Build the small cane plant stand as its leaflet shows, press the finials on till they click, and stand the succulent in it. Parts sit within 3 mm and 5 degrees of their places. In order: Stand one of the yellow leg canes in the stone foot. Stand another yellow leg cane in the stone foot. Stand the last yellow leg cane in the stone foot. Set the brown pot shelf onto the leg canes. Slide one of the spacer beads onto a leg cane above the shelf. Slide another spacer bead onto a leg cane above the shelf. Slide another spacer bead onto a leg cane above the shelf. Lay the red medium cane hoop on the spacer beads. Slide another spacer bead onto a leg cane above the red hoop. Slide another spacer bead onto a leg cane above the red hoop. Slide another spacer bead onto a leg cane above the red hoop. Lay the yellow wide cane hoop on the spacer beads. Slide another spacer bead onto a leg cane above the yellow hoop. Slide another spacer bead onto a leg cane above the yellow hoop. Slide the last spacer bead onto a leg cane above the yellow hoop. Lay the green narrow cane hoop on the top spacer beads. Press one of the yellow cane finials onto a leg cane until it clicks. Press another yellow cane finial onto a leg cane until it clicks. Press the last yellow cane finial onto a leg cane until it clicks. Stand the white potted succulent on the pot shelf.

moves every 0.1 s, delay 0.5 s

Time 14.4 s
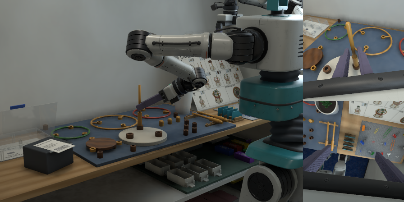C513 R588558725500600500575500566128e662508730 L489601654419550529533500594023e490533594

L522501518490505486500
L525501520490506485500
L525500520490506485500
L525499519490505485500
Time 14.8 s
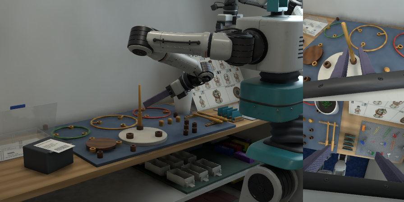C513 R589558725500600500575500566128e662508730 L496598655421555528535501594028e492529600

L525499519490505485500
L526499519490505485500
L526499518490505485500
L526499518490506484500
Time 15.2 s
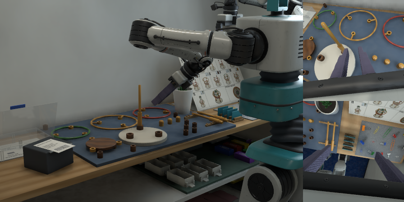C513 R589558725500600500575500566128e662508730 L506599663437574524542507590028e493524602

L525499518490506484500
L525498518490505485500
L525498518490505486500
L526497518490505486500
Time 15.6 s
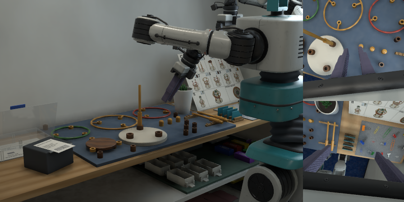C513 R589558725500600500575500566128e662508730 L517598671456589515551511585028e496522608

L526497518490505485500
L525497517491505485500
L525497517491505485500
L524496518490505486500
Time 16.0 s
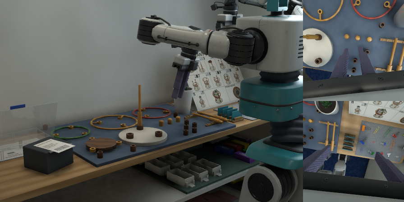C513 R588558725500600500575500566128e662508730 L529597679479598502560512579028e500524616

L524496518490505486500
L522497514491505486500
L520499511491505486500
L519504508492504488500
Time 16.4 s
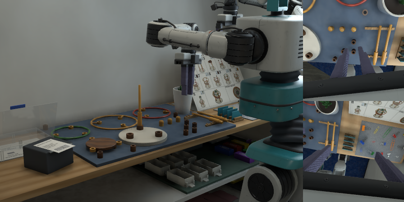C513 R589558725500600500575500566128e662508730 L540596686501599486568509572028e508527628

L520511505494503492500
L519522498497501496500
L518532492
L514536487
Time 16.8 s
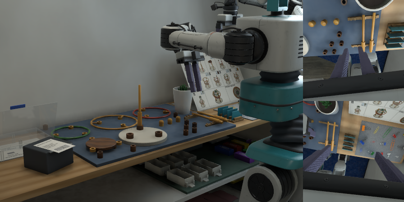C513 R589558725500600500575500566128e662508730 L551594693520593470576504565028e521532640

L513535485
L510528488
L507519492
L503509496
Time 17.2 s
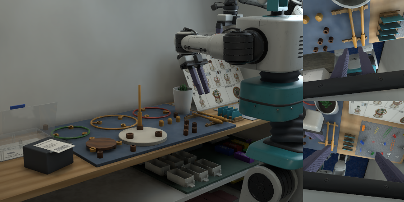C513 R589558725500600500575500566128e662508730 L560599695531586460579500561028e533538647

L501503498
hold
hold
L499506501
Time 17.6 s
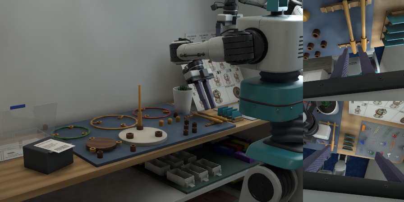C513 R588558725500600500575500566128e662508730 L566614689531586460579500561028e528546643

L499513501
L500516500
L500516500
L500514500
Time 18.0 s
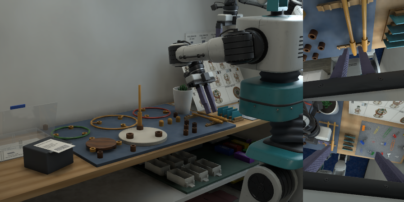C513 R589558725500600500575500566128e662508730 L567616688531586460579500562028e527548642

L500510500
L500506500
hold
hold
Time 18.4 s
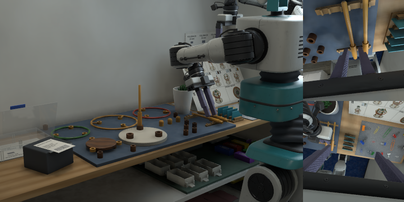C513 R589558725500600500575500566128e662508730 L567621688531586460579500562028e529550643

L500499500500500500473
hold
hold
hold
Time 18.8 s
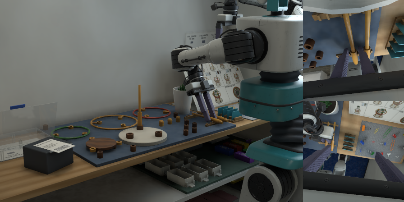C513 R589558725500600500575500566128e662508730 L566626688531586460579500562028e530552643

hold
hold
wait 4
L500499500
L500493500
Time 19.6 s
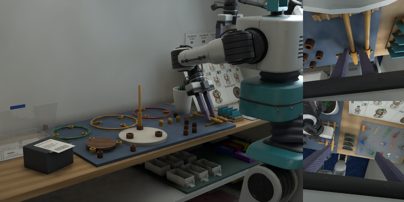C513 R589558725500600500575500566128e662508730 L567625688531586460579500562028e530552643

L499487499
L494487496502498503500
L487489492503497506500
L479490486504495510500
L474491482506493513500
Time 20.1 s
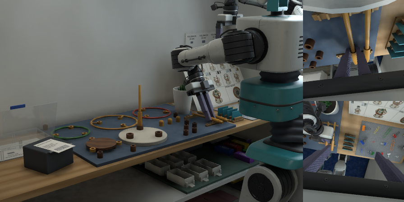C513 R589558725500600500575500566128e662508730 L567625688531586460579500562016e530552643

L471491480506493514500
L471491480506493515500e474479477
L471491481506493515500e478479478
L472491481506493515500e482480480
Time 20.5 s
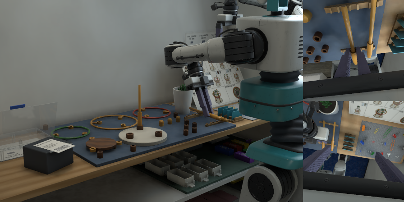C513 R589558725500600500575500566128e662508730 L562620685526590465577503564016e523548640

L472492481506493515500
L472492482506493515500
L472492482506492515500
L473492482506492515500
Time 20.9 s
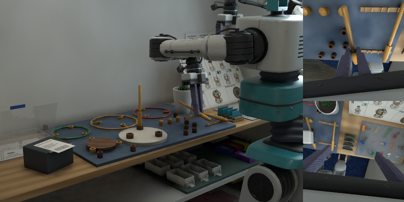C513 R588558725500600500575500566128e662508730 L550616677508597477567512573016e509540629

L473493483506493515500
L473493483506493515500
L474493483506492515500
L475493483506492516500
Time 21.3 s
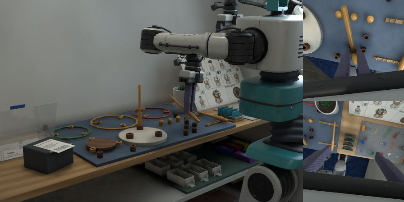C513 R589558725500600500575500566128e662508730 L537612669488599487555517582016e501532620

L475493483506493516500
L475492484507493515500
L472492480507493515500
L468492476506493515500
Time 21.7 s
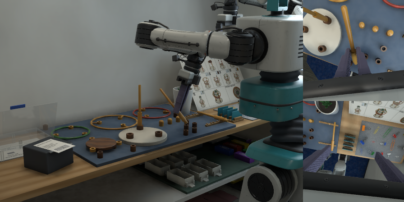C513 R589558725500600500575500566128e662508730 L525609662467594495541519589016e497527613

L462492471506493514500
L458493468506493514500
L458494467506492515500
L460495469506492516500
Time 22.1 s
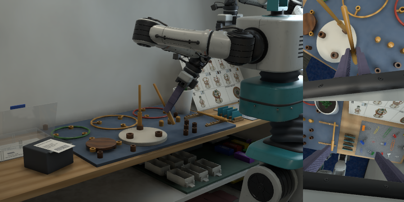C513 R589558725500600500575500566128e662508730 L514606654447585501526516595016e496524609

L464498472506493516500e496503483
L469500474506493514500
L477500481505494511500
L486501489503497507500
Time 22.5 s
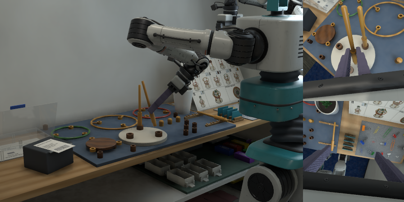C513 R588558725500600500575500566128e662508730 L496602642430571502513510599016e492524598

L493500495
L498500498500499501500
hold
hold
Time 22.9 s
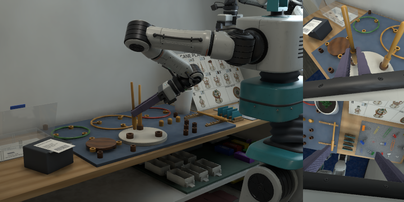C513 R589558725500600500575500566128e662508730 L481602630416554500501502600016e490525589

L501504501500500499500
L501508500
L501509500499500499500
L501508500
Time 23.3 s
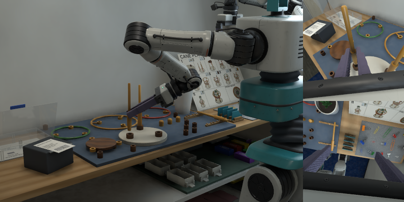C513 R589558725500600500575500566128e662508730 L478602628413550499499500600016e489527587

L500507500
L500505500
L500503500
hold
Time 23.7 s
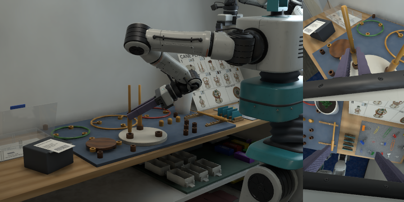C513 R589558725500600500575500566128e662508730 L479604628414551499499500600016e489528588

hold
hold
L500502500
L500504500
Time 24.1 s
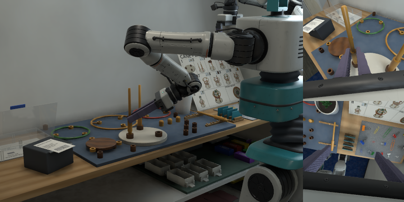C513 R588558725500600500575500566128e662508730 L479607628414551498499501600016e489529589

L500505500
L500505500500500500514
hold
hold
hold
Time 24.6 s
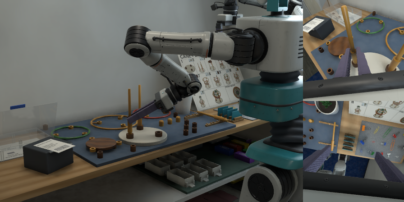C513 R589558725500600500575500566128e662508730 L479607628414551498499501600016e489530589

L500499500
L500493500
L500485500
L500475500
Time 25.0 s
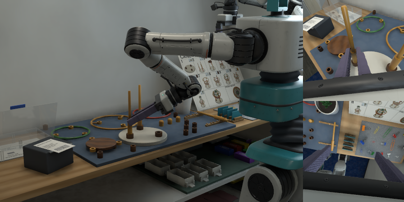C513 R589558725500600500575500566128e662508730 L479609628414551498498501600026e490531590

L500466500
L500462500
L500461500500500500500
L500461500
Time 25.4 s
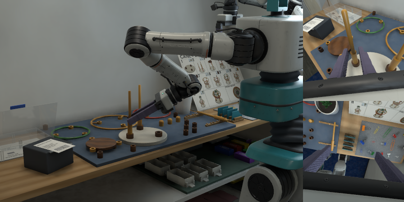C513 R588558725500600500575500566128e662508730 L479607628414551498499501600030e490530590

L500461500
L499459500
L499459500
L500468500
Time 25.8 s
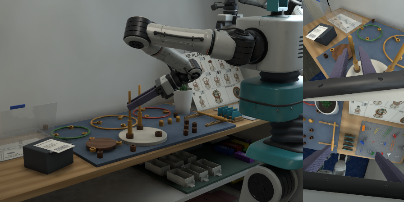C513 R589558725500600500575500566128e662508730 L479592628414551499499500600030e489522584

L500480500
L499491500
L499497500
hold
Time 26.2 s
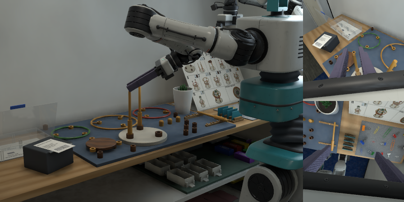C513 R589558725500600500575500566128e662508730 L479574628414552499499500600030e491513576

hold
B499500499
B499500491
B500500479
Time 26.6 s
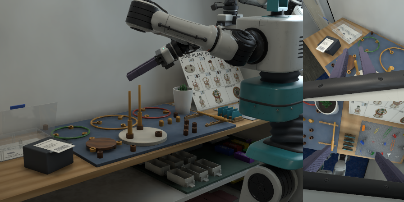C513 R589558725500600500575500566128e662508730 L479566628414552499499500600030e492509573

B501500474
B500500482
hold
hold
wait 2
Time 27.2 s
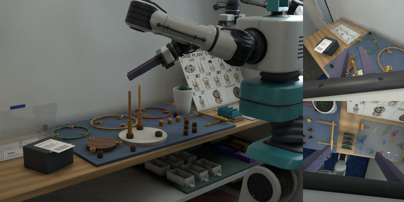C513 R592558726500600500577500564128e665508728 L480566632414551501502500600030e492509577

hold
hold
L501501501500500500497
L505503505499501498500e502493506
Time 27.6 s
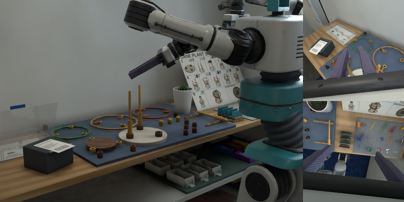C513 R596558727500600500579500562128e669508727 L481566636414551504505500600030e491509581

L510506510497503495500e505487510
L519510518495505490500e505488516
L527515525494507487500
L530517529493508485500
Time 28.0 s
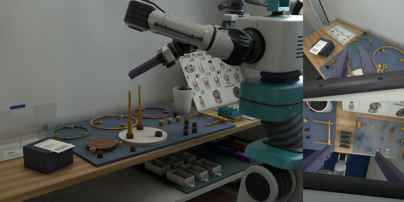C513 R596558727500600500579500562128e669508727 L481566637414551504505500600030e491509581

L531518530493508484500
L532518530493508484500
L532517530493508485500
L532517529493508485500
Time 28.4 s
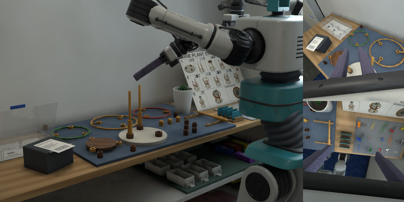C513 R596558727500600500579500562128e669508727 L487570642420560505510505599027e492505585

L532517529493508484500
L532516529493508484500
L532516528493508485500e508507525
L533516528493509485500
